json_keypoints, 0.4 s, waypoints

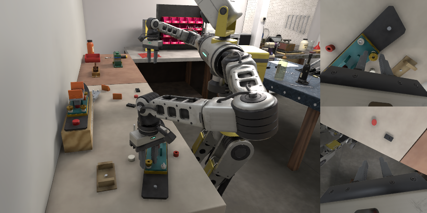R 337 -389 212, 0 0 -100, 81 -59 0, 34. L 332 339 46, 0 0 -100, 82 57 0, 34. Base. Camera 319 908 514, -3 -91 -42, -100 1 3
{"right": {"points": [337.1, -389.1, 331.6, 314.7, -373.4, 211.6, 358.5, -405.3, 211.5]}, "left": {"points": [332.7, 338.6, 166.1, 354.4, 353.9, 46.1, 310.3, 323.5, 46.1]}, "base": [0.0, 0.0, 0.000]}

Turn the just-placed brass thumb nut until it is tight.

{"right": {"points": [337.1, -389.1, 331.6, 314.7, -373.4, 211.7, 358.4, -405.3, 211.6]}, "left": {"points": [332.7, 338.6, 166.3, 340.6, 344.6, 46.3, 324.4, 333.0, 46.3]}}
